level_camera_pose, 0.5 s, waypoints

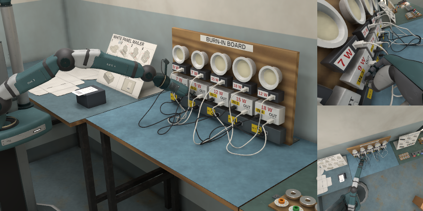R 114 689 1842, 53 48 70, 65 31 -70, 0, tips 11 38 123, 20 61 126, 6 45 63. Base. Camera 802, -2 38 93, 100 5 0
R528672711553548570565531430000t500500500i500500500m500500500 B500500500

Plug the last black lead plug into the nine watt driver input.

R530673714552548571565531431000t507528487i501469485m501500500
